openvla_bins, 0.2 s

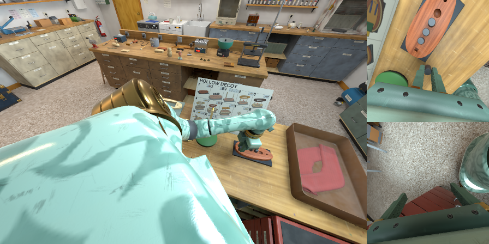R 105 799 294, -25 87 42, -25 -48 84, 110. L 293 129 615, -1 67 75, 0 75 -67, 18. Base. Head 69 48. Camera 1485, 0 -66 -75

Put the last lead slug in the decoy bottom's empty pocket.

128 128 128 128 128 128 255 162 127 130 127 147 149 1 128 128 128 128 128
